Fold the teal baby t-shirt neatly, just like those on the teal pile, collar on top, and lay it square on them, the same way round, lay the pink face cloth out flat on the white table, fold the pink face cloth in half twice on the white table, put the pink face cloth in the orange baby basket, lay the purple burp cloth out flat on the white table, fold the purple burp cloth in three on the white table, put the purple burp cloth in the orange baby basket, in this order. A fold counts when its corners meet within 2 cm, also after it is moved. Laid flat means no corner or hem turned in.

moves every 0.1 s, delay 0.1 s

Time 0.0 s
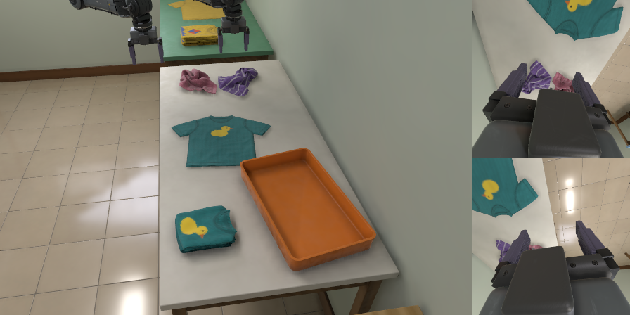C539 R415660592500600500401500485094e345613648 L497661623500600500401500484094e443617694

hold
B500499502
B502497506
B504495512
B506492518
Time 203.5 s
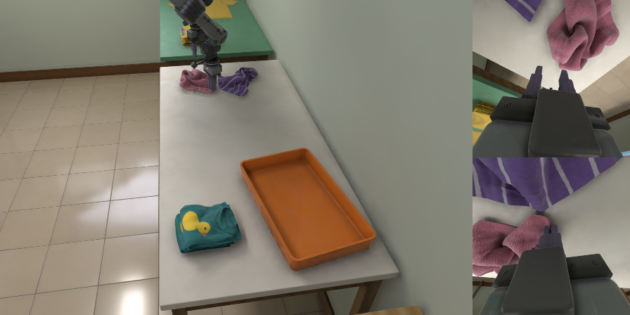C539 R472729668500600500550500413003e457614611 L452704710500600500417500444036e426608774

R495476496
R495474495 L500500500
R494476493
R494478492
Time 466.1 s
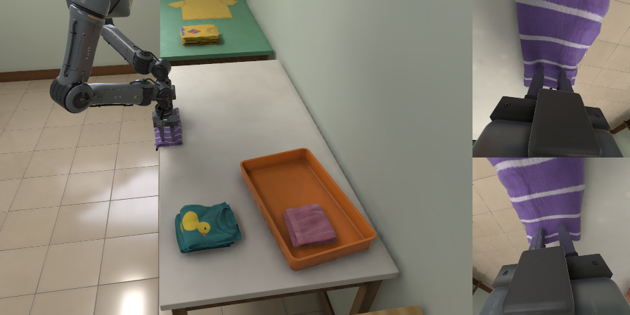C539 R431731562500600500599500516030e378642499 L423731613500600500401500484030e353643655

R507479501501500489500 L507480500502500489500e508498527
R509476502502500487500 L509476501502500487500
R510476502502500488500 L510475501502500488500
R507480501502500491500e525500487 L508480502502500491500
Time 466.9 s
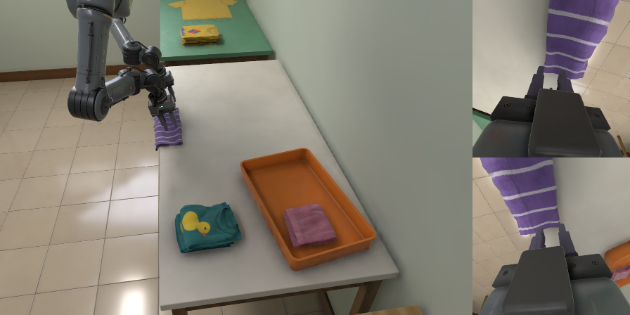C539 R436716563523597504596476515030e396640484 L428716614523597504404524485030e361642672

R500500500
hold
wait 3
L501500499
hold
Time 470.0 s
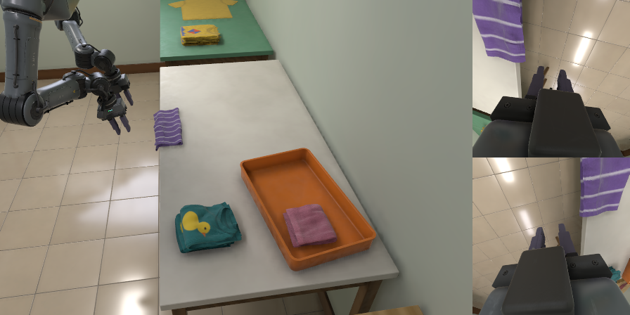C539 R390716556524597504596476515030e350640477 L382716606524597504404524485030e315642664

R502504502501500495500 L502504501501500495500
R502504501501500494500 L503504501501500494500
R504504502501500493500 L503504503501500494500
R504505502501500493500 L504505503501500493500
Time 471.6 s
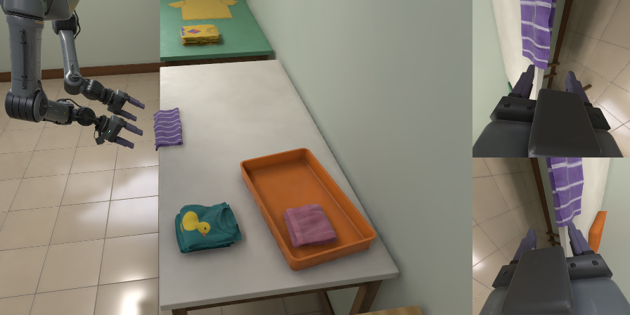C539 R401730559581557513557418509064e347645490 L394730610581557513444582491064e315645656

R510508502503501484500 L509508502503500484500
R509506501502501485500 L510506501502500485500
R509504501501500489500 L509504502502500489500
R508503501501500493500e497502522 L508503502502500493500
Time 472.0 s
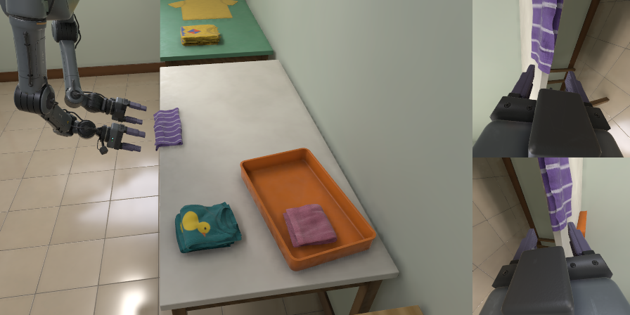C539 R405733560592536514536407505064e345649505 L398733610592536515464593494064e320648643

R508503500501500495500e497501517 L508502501501500496500
R506503501500500497500e499500513 L508502501500500497500e503500488
R507502502500500498500e501500510 L507502502500500498500
R507501501500500498500e501500509 L506502500500500498500
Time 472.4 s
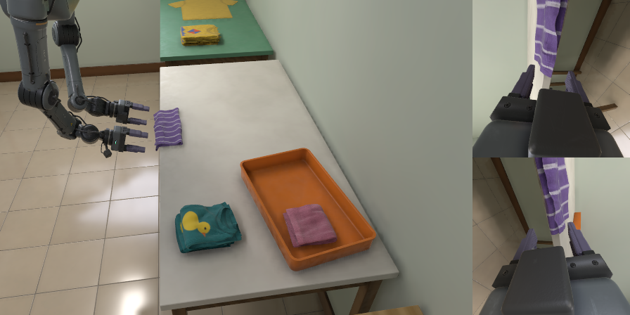C539 R409734561594529515529404505064e344649514 L401734611594530515471596495064e323649636

R506501500500500498500 L506501501501500498500
R506501501 L505500501501500498500
R505500501500500499500 L505500502
R504500501500500498500 L505500501500500499500
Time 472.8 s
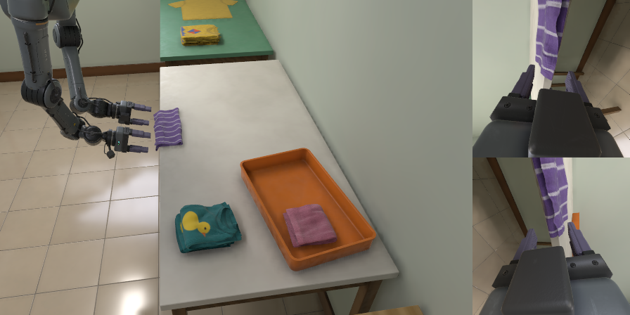C539 R412734561595527515527404504064e345649517 L403734611595527515473596496064e325649632

R503500500
hold
hold
hold
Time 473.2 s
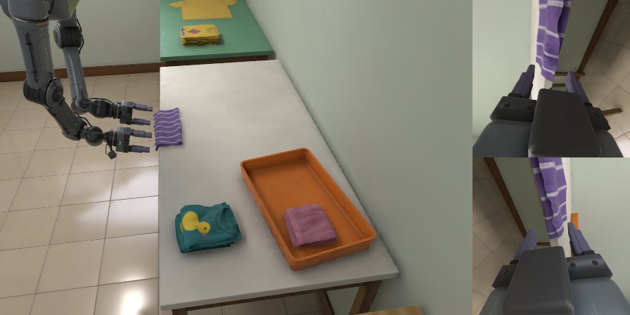C539 R413734561595526515525403504064e346650519 L405734612595526515474597496064e326649631

R508500502 L509500502
R517500503 L517500503
R522499503 L522499503
R520499503 L520499503
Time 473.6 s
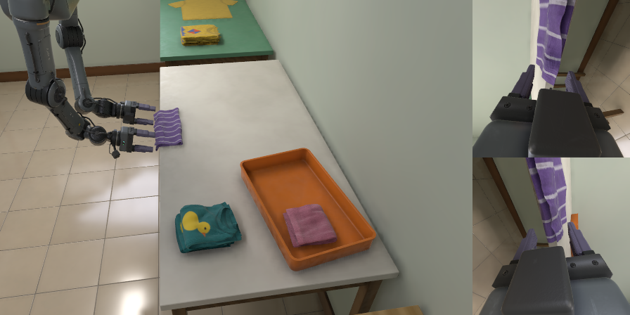C539 R417734562595526515525403504064e348650519 L409734612595526515474597496064e328650632

R514498502 L514498502
R508496501 L508496502
R503495500 L504495501
R500494501 L500495500
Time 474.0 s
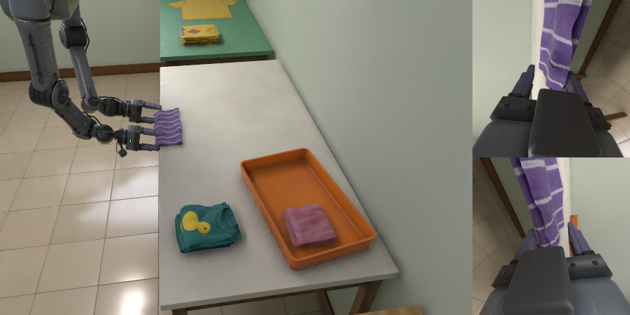C539 R423732562595526515525403504064e351650516 L415732613595526515474596496064e330650635

R497494500 L497494499
R495494498 L495493500
R494493499 L494493499
R495492500 L494493499
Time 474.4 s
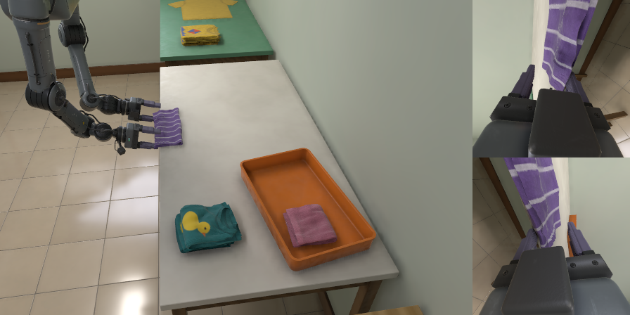C539 R422730562595526515525403504064e350650513 L414730613595526515474596496064e328650638

R497492499 L497493499
R499493500 L500493500
R503496500 L503495501
R505498501 L505498501
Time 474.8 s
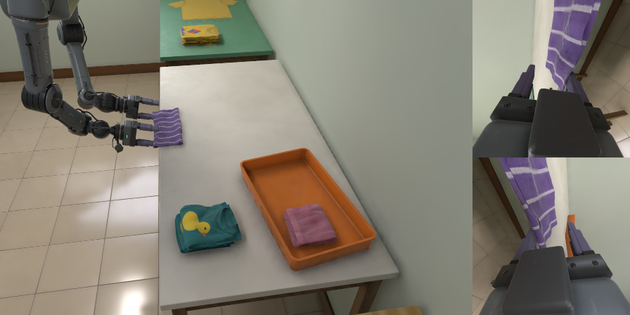C539 R421727562595526515525403504064e349650509 L413727613595526515474596496064e326650641

R507499501 L506499501
R507500501 L506500501
hold
L501500500
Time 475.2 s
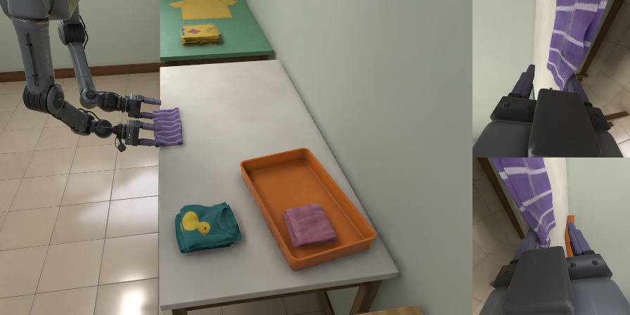C539 R423727563595526515525403504064e350650509 L415727613595526515474597496064e327650642

hold
hold
R500500500500500500496 L501500500500500500496
hold
hold
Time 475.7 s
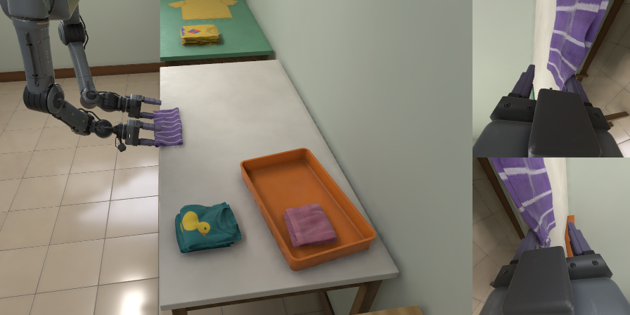C539 R423727563595526515525403504064e350650509 L415727613595526515474597496064e327650642

hold
R500500500500500500496
L500500500500500500496
R500500500500500500496
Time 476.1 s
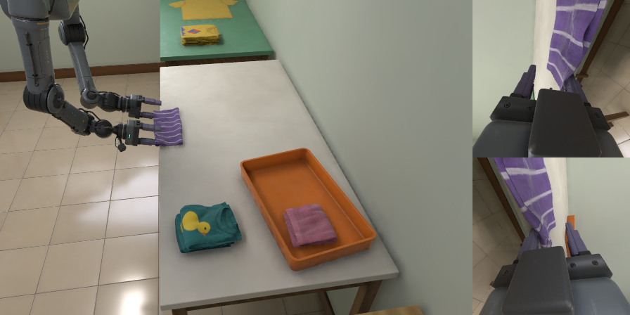C539 R423727563595526515525403504056e350650509 L415727613595526515474597496060e327650642

L500500500500500500496
R500500500500500500496
L500500500500500500496
R500500500500500500496
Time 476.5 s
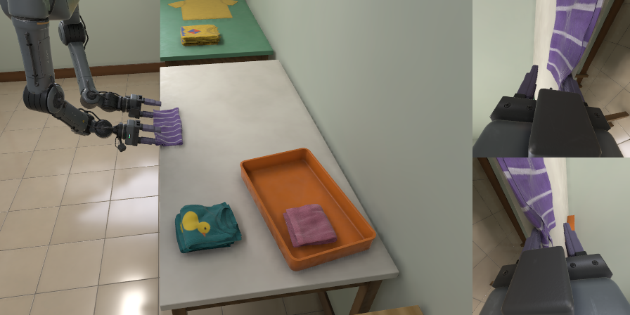C539 R423727563595526515525403504048e350650509 L415727613595526515474597496052e327650642

L500500500500500500496
R500500500500500500496
L500500500500500500496
R500500500500500500496
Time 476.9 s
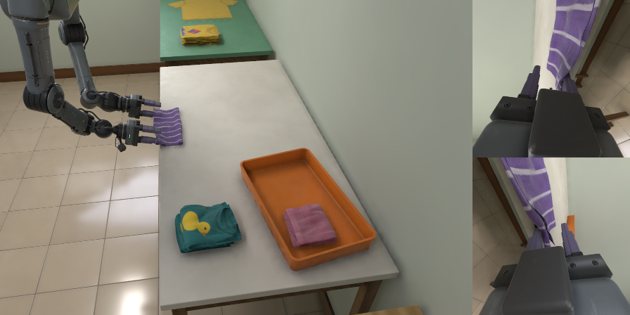C539 R423727563595526515525403504040e350650509 L415727613595526515474597496044e327650642

L500500500500500500496
R500500500500500500496
L500500500500500500496
R500500500500500500496
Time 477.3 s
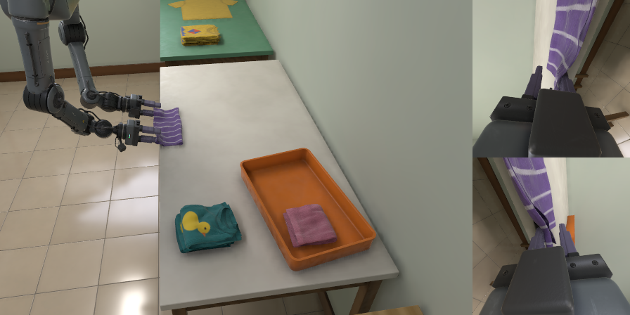C539 R423727563595526515525403504032e350650509 L415727613595526515474597496036e327650642

L500500500500500500496
R500500500500500500496
L500500500500500500496
R500500500500500500496
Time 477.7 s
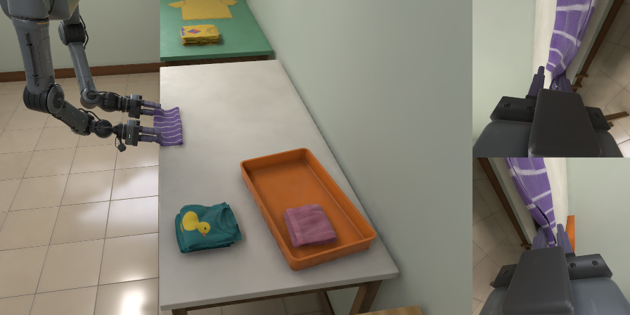C539 R423727563595526515525403504024e350650509 L415727613595526515474596496028e327650642

L500500500500500500496
R500500500500500500496
L500500500500500500496
R500500500500500500496
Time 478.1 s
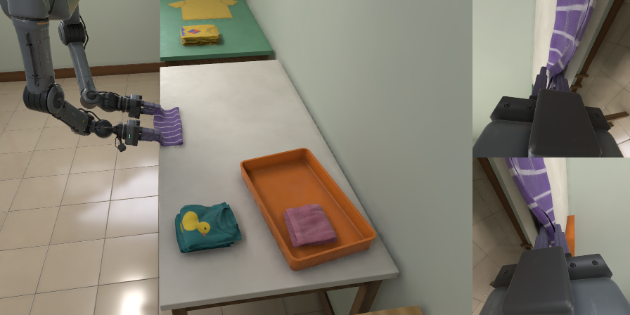C539 R423727563595526515525403504016e350650509 L415727613595526515474596496020e327650642

L500500500500500500496
R500500500500500500497
L500500500500500500497
R500500500500500500497
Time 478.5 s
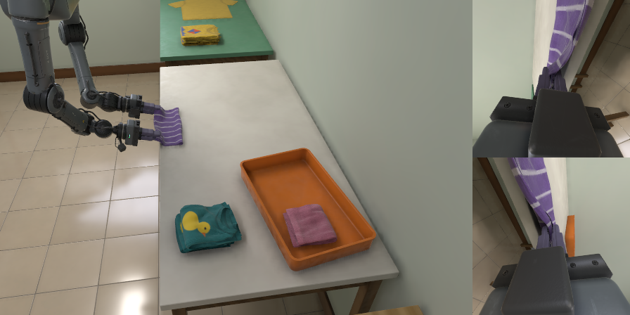C539 R423727563595526515525403504008e350650509 L415727613595526515474596496012e327650642

L500500500500500500497
R500500500500500500497
hold
hold
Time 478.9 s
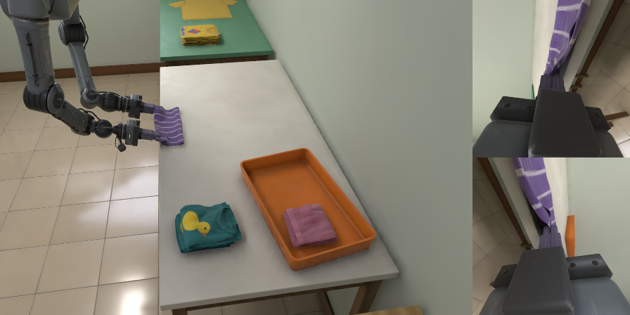C539 R423727563595526515525403504003e350650509 L415727613595526515474596496006e327650642

R500500500500500500506
hold
R500501500 L499501500
R500503500 L499503500
R499504500 L499504500
R498504500 L499504500
R498505499 L498504500
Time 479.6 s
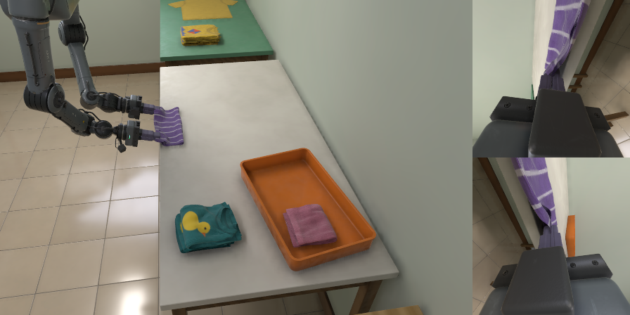C539 R423728563595526515525403504003e350650511 L415728613595526515474597496006e328650640

R498505499 L498505499
R498505500 L498505499
R499504500 L499504499
R499504500 L499504501
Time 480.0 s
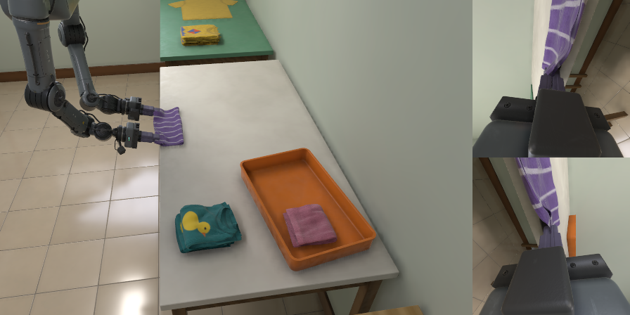C539 R422730562595526515525403504003e350650513 L414730613595526515474597496006e328650638

R499503500 L499503500
L499502500
hold
hold
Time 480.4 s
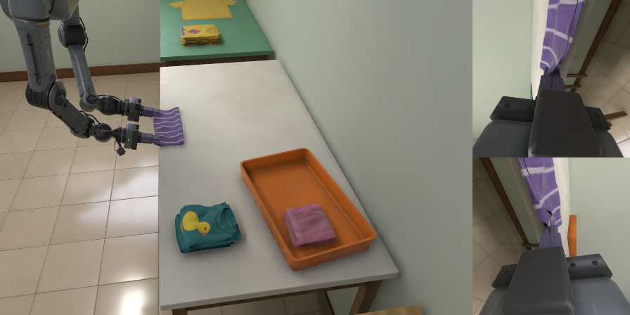C539 R422731562595526515525403504003e350650514 L414731613595526515474597496006e328650637

hold
R499501500 L499500500
R498501499 L498501500
R496501499 L496501499
R494502499 L494501499
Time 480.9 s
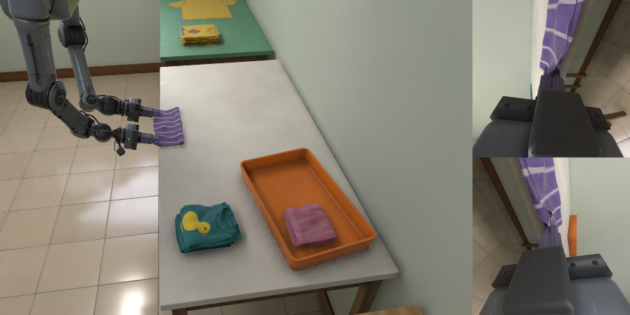C539 R421731562595526515525403504003e350650514 L413731613595526515474596496006e328650636

R494502499 L494502499
R495501499 L494502500
R496501499 L496501499
R497501500 L497501499
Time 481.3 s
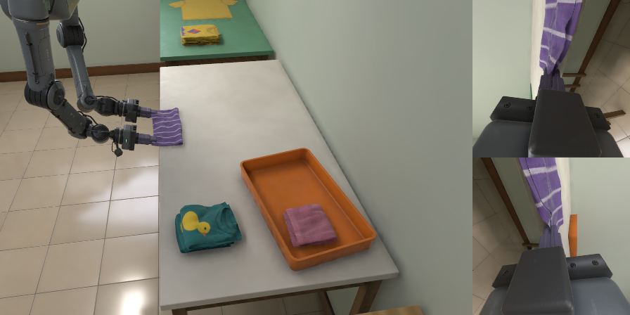C539 R419732562595526515525403504003e348650515 L411732613595526515474596496006e327650635

hold
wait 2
R500500500500500500540
R501500500500500500540
R501501500500500500540
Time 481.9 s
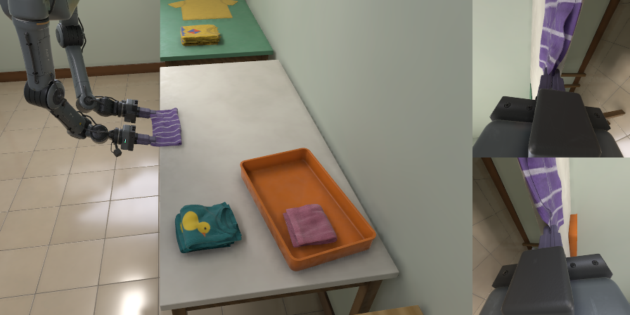C539 R418732562595526515525403504003e348650516 L410732612595526515474596496006e327650635

R502501500500500500540
R502501500500500500540
R501502500500500500530
R500503501
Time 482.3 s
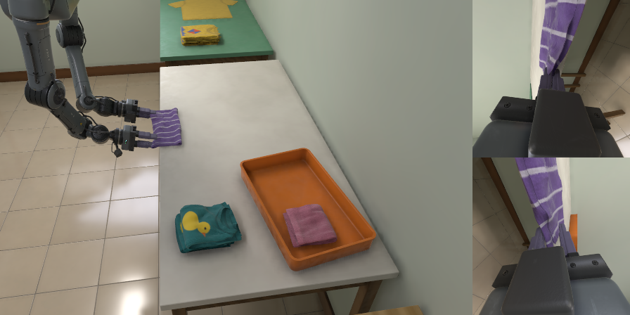C539 R419733562595526515525403504039e349650516 L410732612595526515474596496006e327650635

R500503501
hold
hold
hold
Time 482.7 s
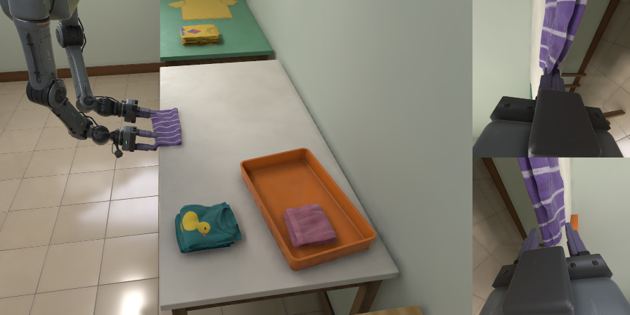C539 R419734562595526515525403504054e349650518 L410732613595526515474596496006e327650635

hold
hold
R496500497
R492500494
R490499493
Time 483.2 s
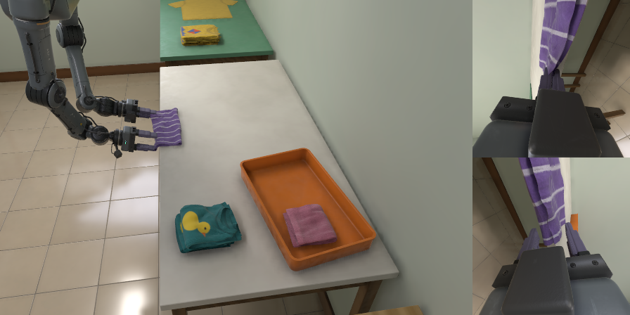C539 R418734561595526515525403504054e348650518 L410732613595526515474597496006e327650635

R491497494
R494498496
hold
hold
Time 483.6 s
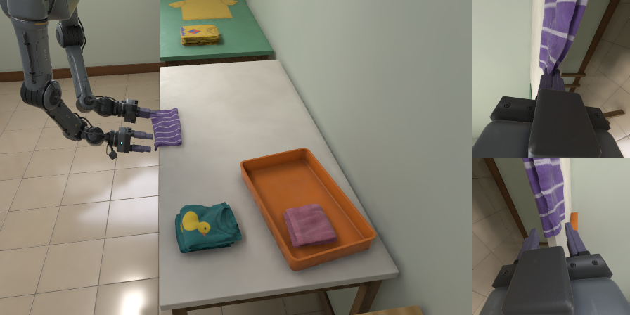C539 R414733559595526515526403504054e346650515 L410732612595526515474596496006e327650635

hold
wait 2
R499499498500500500470
R497498496
R498497495
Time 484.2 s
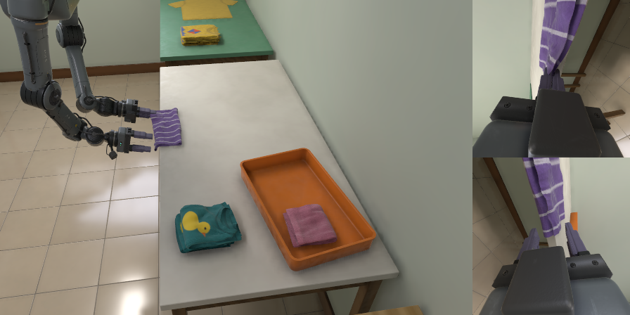C539 R414733559595526515525403504054e346650514 L410732613595526515474596496006e327650635

R500496497
R503495499
R504496500
R506499501
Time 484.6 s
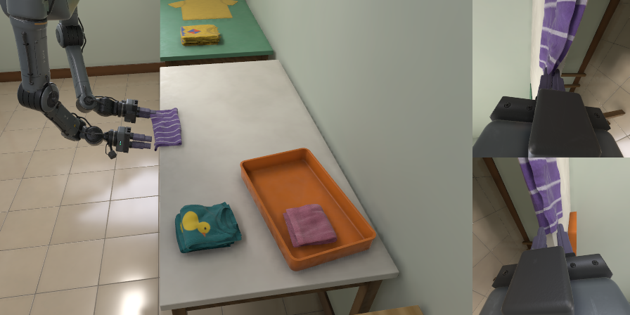C539 R415731557595526515525403504024e346649510 L410732612595526515474596496006e327650635

R508500501
R510500501
R510501501
R509501502
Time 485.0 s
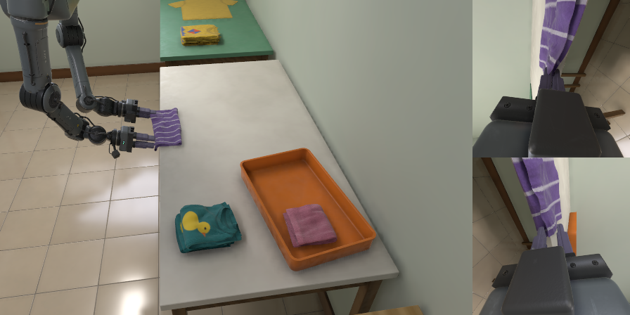C539 R418731558595526515525403504024e347650510 L410732612595526515474596496006e327650635

R507499502
R505498501
R504498500
hold
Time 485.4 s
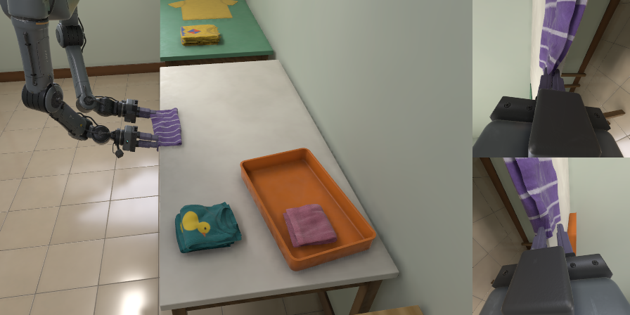C539 R421730558595526515525403504024e349650510 L410732612595526515474596496006e327650635

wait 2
R500501500
R500503500
R500504500
R500503500
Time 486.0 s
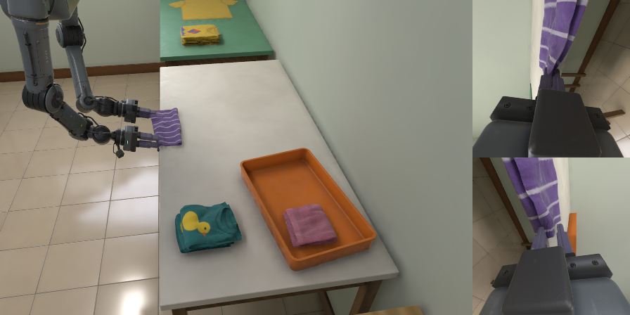C539 R421731558595526515525403504024e349650510 L410732612595526515474596496006e327650635

hold
R500501500
hold
R500500501
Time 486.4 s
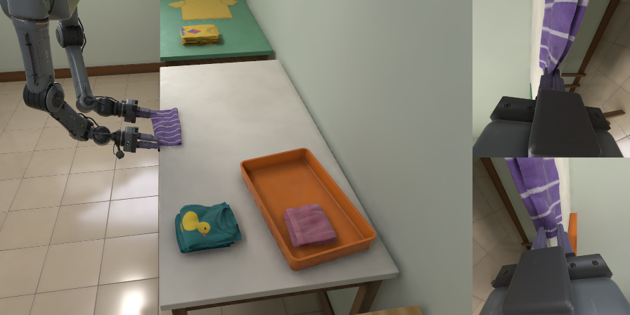C539 R421732558595526515525403504024e349650511 L410732612595526515474596496006e327650635

hold
R500501500
R500503500
R500504500
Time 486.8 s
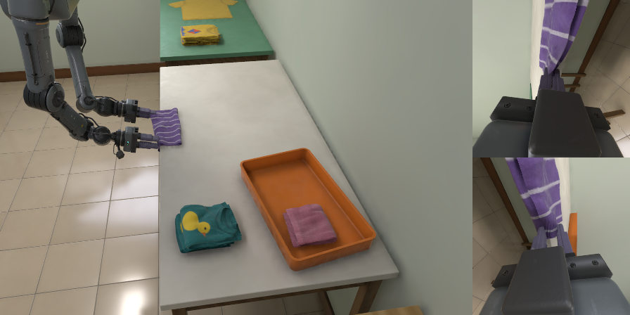C539 R421732558595526515525403504024e349650512 L410732612595526515474596496006e327650635

R500505500
R499504499
hold
hold
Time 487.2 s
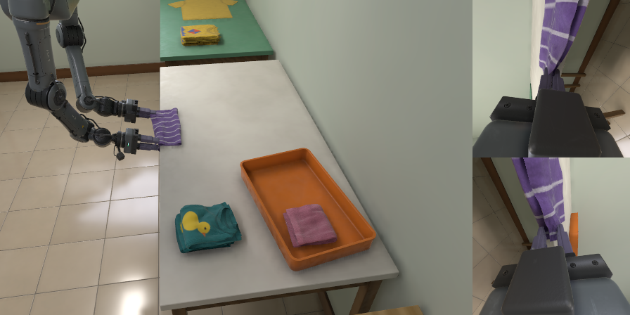C539 R421734558595526515525403504024e350650515 L410732613595526515474596496006e327650635

R500500500
hold
R500497500
R499493500
R498491500
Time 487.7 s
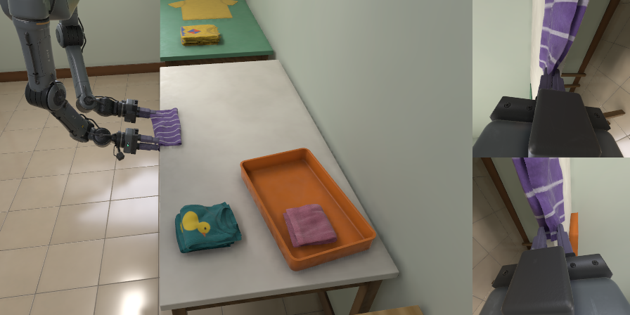C539 R421733558595526515525403504024e350650514 L410732613595526515474596496006e327650635

R497491499
R497493500
R498495500
R500496500
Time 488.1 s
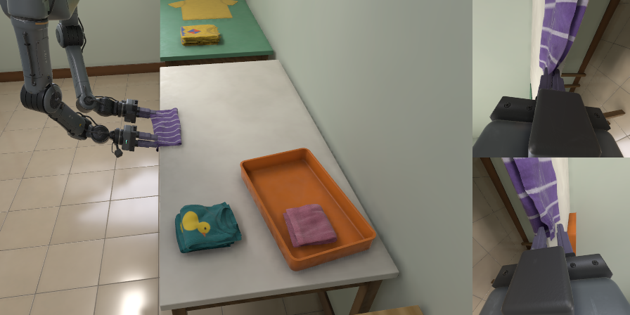C539 R420730558595526515526403504024e348650509 L410732612595526515474596496006e327650635

hold
hold
hold
R500500500500500500476
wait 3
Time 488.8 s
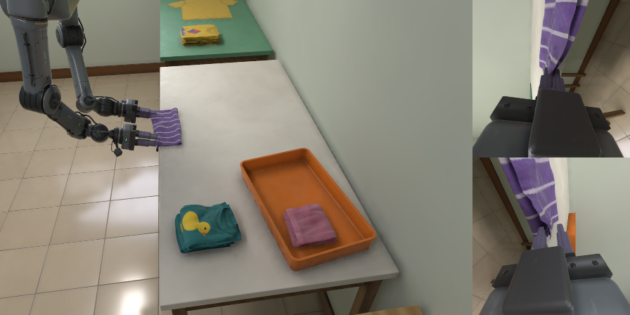C539 R420729558595526515526403504024e348650507 L410732612595526515474596496006e327650635

hold
hold
hold
R499502500
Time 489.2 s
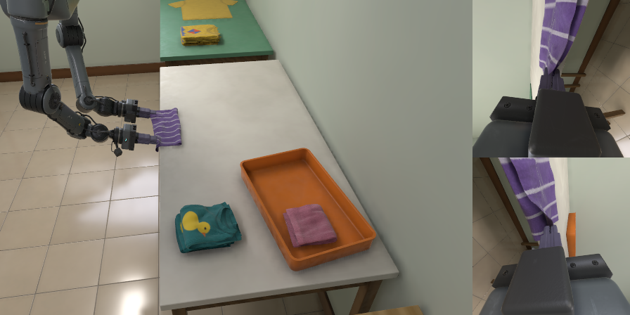C539 R420729558595526515526403504002e348650507 L410732612595526515474596496006e327650635

R499503500
R499503500
R500503500
hold
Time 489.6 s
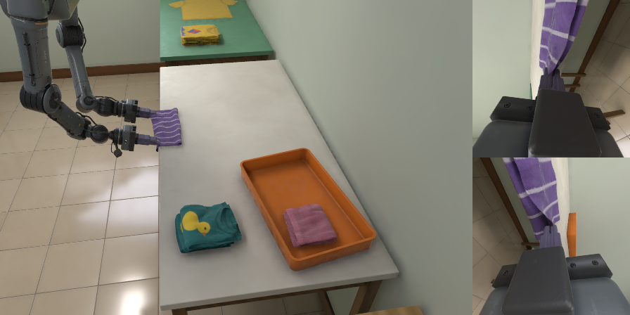C539 R420730558595526515525403504002e348650509 L410732612595526515474596496006e327650635

hold
hold
R498499500
R496498499
R495498499
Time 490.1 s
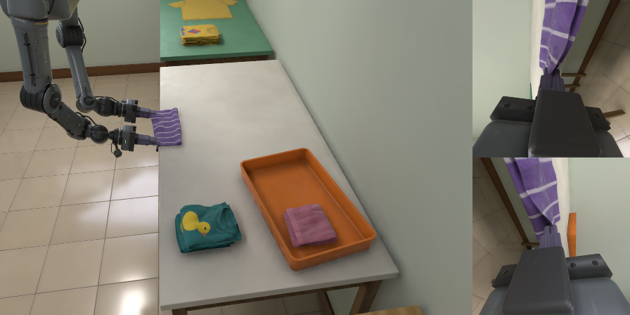C539 R419730558595526515526403504002e348650509 L410732613595526515474596496006e327650635

R495498499
R495498499
R496499498
R497499499
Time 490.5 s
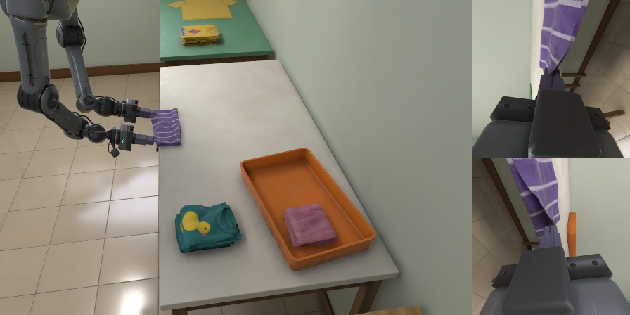C539 R417729558595526515526403504002e347649508 L410732613595526515474596496006e327650635

R498500500
hold
hold
hold
R499502500
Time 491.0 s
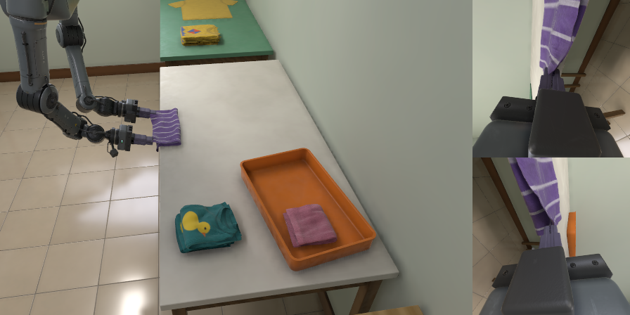C539 R416729557595526515525403504002e346649508 L410732612595526515474596496006e327650635

R498505500
R498507500
R499507500
R499504499
